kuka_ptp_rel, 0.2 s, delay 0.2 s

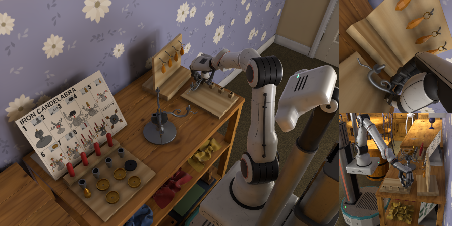R joints 40 20 106 51 20 -105, 607 -393 60, 10 -35 -93, 99 6 8, 9, tips 21 49 177, 34 79 179, 9 80 178, -14 57 94, -30 55 85. Torso joints 381. Base. Camera -103 727 1154, 44 -53 -72, -76 -65 1

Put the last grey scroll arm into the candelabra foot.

GRIP(0.0)
SET_thumb({thumb_x 1.0, thumb_y 15.4, thumb_z -6.4})
SET_index({index_x -1.1, index_y -8.1, index_z -3.0})
SET_middle({middle_x -0.7, middle_y -7.6, middle_z -3.6})
SET_ring({ring_x 0.0, ring_y -1.0, ring_z -1.0})
SET_little({little_x 0.9, little_y 0.3, little_z -1.9})
